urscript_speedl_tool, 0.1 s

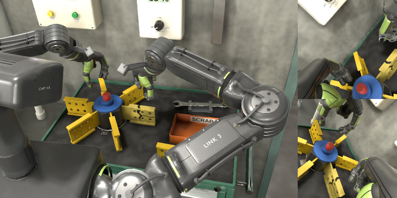R -52 599 797, 0 100 1, -44 -1 90, 22, tips 17 21 107, 17 71 108, 6 44 74, -10 40 67, -22 39 60. L -208 588 872, 0 100 0, -55 0 -83, 46, tips 15 -15 125, 24 -76 126, 6 -77 125, -10 -40 66, -21 -39 59. Base. Camera 1762, -4 62 79, 100 6 0

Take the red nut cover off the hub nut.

speedl(in_tool([0.002, -0.002, -0.001, 0.00, 0.00, 0.00]), a=5) # right
rq_move(207) # right
set_thumb([-0.007, -0.023, 0.003]) # right
set_index([0.005, -0.018, 0.005]) # right
set_middle([0.000, 0.000, 0.000]) # right
set_ring([0.000, 0.000, 0.000]) # right
set_little([0.000, 0.000, 0.000]) # right
speedl(in_tool([-0.019, -0.081, 0.111, 0.00, 0.02, 0.47]), a=5) # left
rq_move(140) # left
set_thumb([0.001, -0.033, -0.005]) # left
set_index([0.000, 0.013, -0.005]) # left
set_middle([0.000, 0.017, -0.005]) # left
set_ring([0.000, 0.000, -0.011]) # left
set_little([0.000, 0.000, 0.000]) # left
set_base([0.000, 0.000, 0.00])
